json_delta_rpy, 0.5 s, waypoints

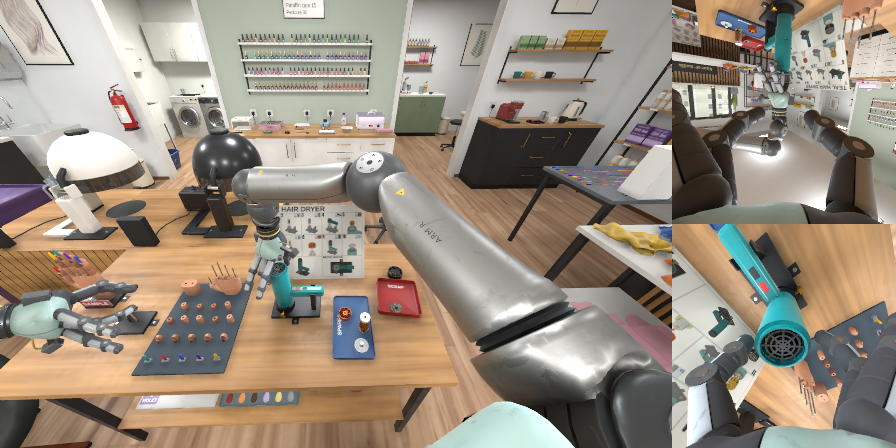R 642 -59 198, -1 0 -100, -62 78 0, 69, tips 0 -44 145, 23 102 129, 0 43 147, -23 102 129. L 593 268 301, 16 -93 -34, 99 17 1, 43, tips 0 32 145, 23 -103 129, 0 -29 147, -23 -103 129. Base. Head -24 36. Camera 136 -32 728, 74 -32 -59, -40 -92 0

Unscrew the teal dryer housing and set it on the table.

{"right": {"position": {"x": 0.3, "y": 0.3, "z": 0.0}, "rotation": {"roll": -0.3, "pitch": -0.4, "yaw": -32.7}, "grip": 0.54, "thumb": {"thumb_x": 0.0, "thumb_y": 0.4, "thumb_z": 0.0}, "index": {"index_x": 0.0, "index_y": -0.5, "index_z": 0.5}, "middle": {"middle_x": 0.0, "middle_y": 0.7, "middle_z": 0.0}, "ring": {"ring_x": 0.0, "ring_y": -0.5, "ring_z": 0.6}}, "left": {"position": {"x": 0.1, "y": -0.2, "z": 0.0}, "thumb": {"thumb_x": 0.0, "thumb_y": -0.1, "thumb_z": -0.3}, "index": {"index_x": 0.0, "index_y": -0.5, "index_z": -0.8}, "middle": {"middle_x": 0.0, "middle_y": -0.4, "middle_z": 0.1}, "ring": {"ring_x": 0.0, "ring_y": -0.5, "ring_z": -0.8}}, "base": {"forward": -0.1, "left": -0.1, "turn_left": 0.0}, "head": {"pan": 0.2, "tilt": 0.0}}
